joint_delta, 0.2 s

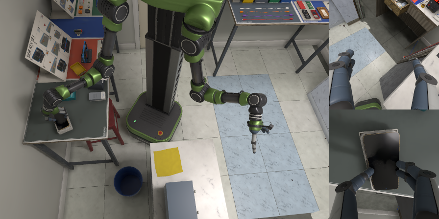R joints 16 17 90 -14 -75 -161, 580 -391 67, -11 2 -99, -80 59 11, 50, tips 0 -32 145, 12 35 146, -12 35 147. L joints 82 12 118 46 -91 89, 252 739 247, 20 61 -77, 97 -23 7, 126, tips 0 75 145, 12 -74 147, -12 -74 147. Torso joints 680. Base. Camera 856 377 1332, -44 -14 -89, -43 90 6

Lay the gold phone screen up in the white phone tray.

R508496503519507499485t500523493i500481496m500481496 L500500500499500500500 B500500500
